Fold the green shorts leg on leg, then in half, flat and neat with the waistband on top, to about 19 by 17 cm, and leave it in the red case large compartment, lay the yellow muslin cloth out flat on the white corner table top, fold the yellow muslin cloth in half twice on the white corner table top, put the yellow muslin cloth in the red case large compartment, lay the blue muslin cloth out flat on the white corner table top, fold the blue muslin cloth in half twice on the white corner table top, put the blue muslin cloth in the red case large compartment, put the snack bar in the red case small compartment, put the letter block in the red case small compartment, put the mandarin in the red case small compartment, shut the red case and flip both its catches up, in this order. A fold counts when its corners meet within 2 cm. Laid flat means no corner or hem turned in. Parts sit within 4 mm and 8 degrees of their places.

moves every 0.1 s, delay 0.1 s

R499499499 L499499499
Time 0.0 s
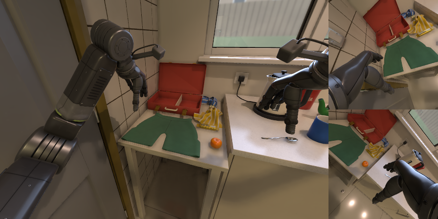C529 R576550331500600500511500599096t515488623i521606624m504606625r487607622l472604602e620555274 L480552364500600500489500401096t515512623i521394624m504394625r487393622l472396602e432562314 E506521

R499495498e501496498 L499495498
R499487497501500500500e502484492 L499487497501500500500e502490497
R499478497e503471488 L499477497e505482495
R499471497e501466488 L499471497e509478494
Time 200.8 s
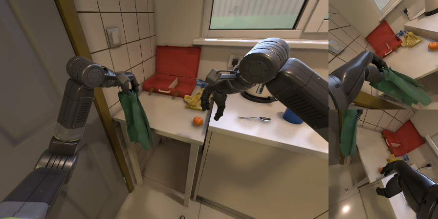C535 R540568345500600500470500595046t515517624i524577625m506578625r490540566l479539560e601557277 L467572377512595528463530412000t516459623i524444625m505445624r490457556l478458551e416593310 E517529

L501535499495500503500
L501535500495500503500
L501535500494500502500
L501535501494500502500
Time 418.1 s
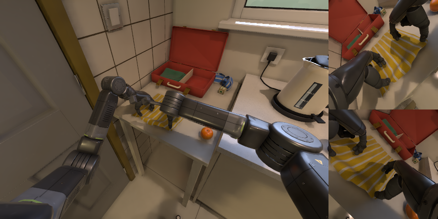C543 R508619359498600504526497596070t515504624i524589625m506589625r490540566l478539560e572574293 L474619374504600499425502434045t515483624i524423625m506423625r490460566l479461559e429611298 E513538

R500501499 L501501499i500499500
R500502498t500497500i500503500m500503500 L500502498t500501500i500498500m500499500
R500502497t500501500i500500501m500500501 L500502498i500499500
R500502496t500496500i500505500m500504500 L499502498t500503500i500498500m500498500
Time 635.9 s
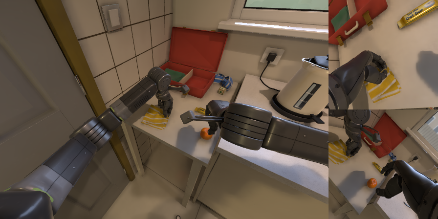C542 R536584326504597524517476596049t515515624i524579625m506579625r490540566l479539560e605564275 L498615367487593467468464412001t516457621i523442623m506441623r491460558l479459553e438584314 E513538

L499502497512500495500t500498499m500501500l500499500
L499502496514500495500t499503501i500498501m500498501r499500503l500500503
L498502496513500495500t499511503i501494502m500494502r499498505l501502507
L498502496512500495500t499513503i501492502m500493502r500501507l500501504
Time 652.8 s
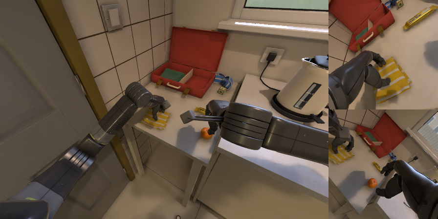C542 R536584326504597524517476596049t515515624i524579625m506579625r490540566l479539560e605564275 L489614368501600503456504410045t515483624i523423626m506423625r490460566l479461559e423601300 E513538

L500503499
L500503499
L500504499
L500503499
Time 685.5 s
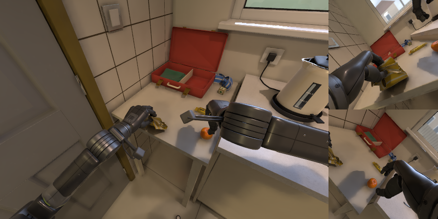C542 R536584326504597524517476596049t515515624i524579625m506579625r490540566l479539560e605564276 L483595347533576557462566435000t516458623i524443625m506442625r490457556l478458551e402614269 E513538

L500480518495496503500
L499480519495496503500
L498481521495496502500
L496482522495496502500
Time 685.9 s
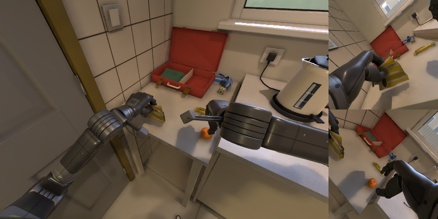C542 R536584326504597524517476596049t515515624i524579625m506579625r490540566l479539560e605564276 L483588355527581552463559428000t516458623i524443625m506442625r490457556l478458551e407610282 E513538

L495482523496495502500
L495483522496495503500
L495484522496495502500
L494485522496495502500
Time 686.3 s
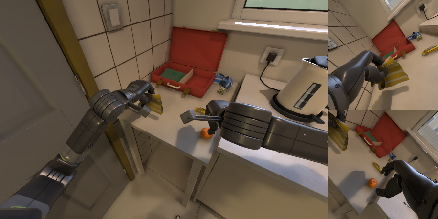C542 R536584326504597524517476596049t515515624i524579625m506579625r490540566l479539560e605564276 L481582364521585548466552422000t516458623i524443625m506443625r490457556l478458551e411604292 E513538

L494486522497495502500
L494486521498495501500
L494487522498494500500
L493487522498493500500
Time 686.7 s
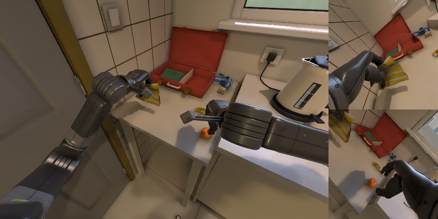C542 R536584326504597524517476596049t515515624i524579625m506579625r490540566l479539560e605564275 L478576373516588546471548417000t516458623i524443625m506443625r490457556l478458551e415598299 E513538

L493488522498493501500
L492488522498494501500
L492488523498494501500
L491489523499494501500
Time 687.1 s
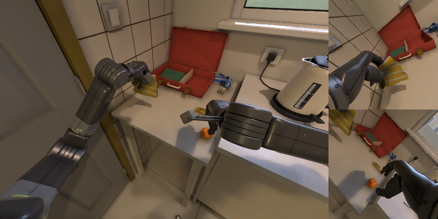C542 R536584326504597524517476596049t515515624i524579625m506579625r490540566l479539560e605564275 L475572383512589543478545413000t516458623i524443625m506443625r490457556l478458551e419593305 E513538

L491490522499494501500
L492491520499494500500
L493493516499495500500
L495495512499497500500
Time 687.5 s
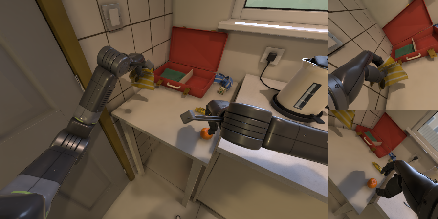C542 R536584326504597524517476596049t515515624i524579625m506579625r490540566l479539560e605564275 L471569392507590542486543411000t516458623i524443625m506443625r490457556l478458551e422588309 E513538

L497496506
L499497501500499500500
L500498499
hold
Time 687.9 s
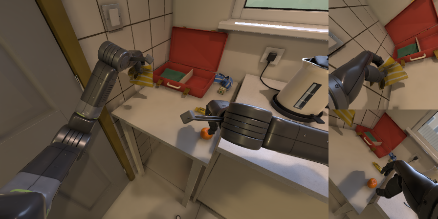C542 R536584326504597524517476596049t515515624i524579625m506579625r490540566l479539560e605564275 L470568394506591541487542410000t516458623i524443625m506443625r490457556l478458551e423587310 E513538

hold
hold
hold
L500498498
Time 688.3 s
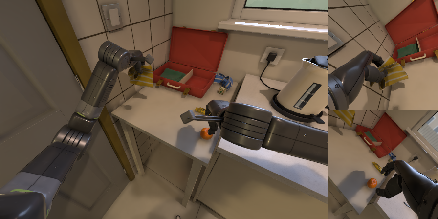C542 R536584326504597524517476596049t515515624i524579625m506579625r490540566l479539560e605564275 L470568394506591542488542410000t516458623i524443625m506443625r490457556l478458551e423587310 E513538

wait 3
B500501498
B500503491
B500506479
B499509467
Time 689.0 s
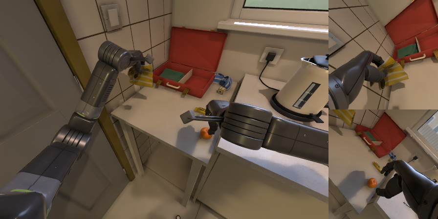C542 R538584325505597523519476595049t515515624i524579625m506579625r490540566l479539560e605564273 L473568395507591541485542410000t516458623i524443625m506443625r490457556l478458551e424587312 E513538

B499513457
B500516447
B500518438
B500520432
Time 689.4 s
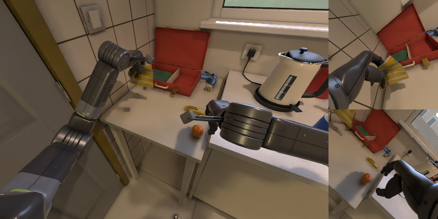C543 R541589325505597523521476595049t515515624i524579625m506579625r490540566l479539560e608569270 L478573396508591541484542411000t516458623i524443625m506443625r490457556l478458551e428592316 E513538

B500521427
B500523422
B500523421
B500523421
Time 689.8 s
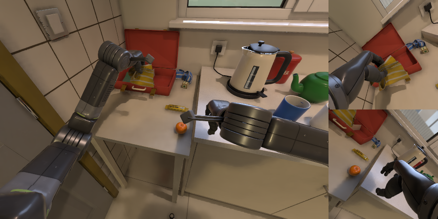C543 R539587325505597523523476594049t515515624i524579625m506579625r490540566l479539560e605567267 L477571397509591541482542411000t516458623i524443625m506443625r490457556l478458551e427590318 E513538

B500523423
B500522426
B500520433
B499518439
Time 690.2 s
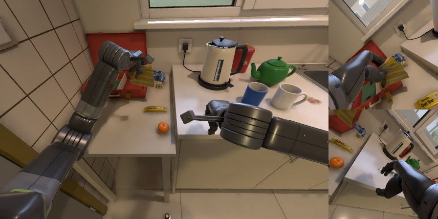C543 R543585324505597523522476594049t515515624i524579625m506579625r490540566l479539560e610564267 L481569395509591541483542411000t516458623i524443625m506443624r490457556l478458551e431587316 E513538

B499515448
B500512457
B500509467
B500506480
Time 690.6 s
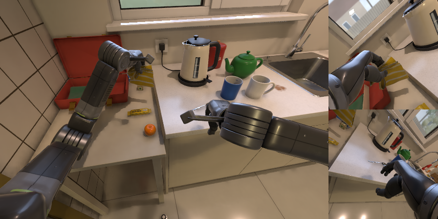C543 R540590328505597524520476595049t515515624i524579625m506579625r490540566l479539560e608569274 L476574398507591541485542410000t516458623i524443625m506443624r490457556l478458551e427592315 E513538

B500503491
hold
hold
hold
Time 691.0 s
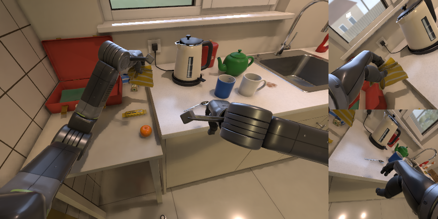C543 R539590328504597524517476596049t515515624i524579625m506579625r490540566l479539560e608569278 L472574397506591542488542410000t516458623i524443625m506443624r490457556l478458551e425592312 E513538

hold
hold
hold
hold
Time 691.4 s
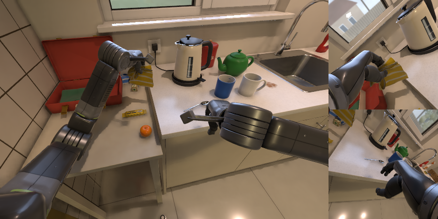C543 R538590328504597524517476596049t515515624i524579625m506579625r490540566l479539560e607569278 L472574397506591542488542410000t516458623i524443625m506443624r490457556l478458551e425592312 E513538

hold
E509497
E533487
E564474
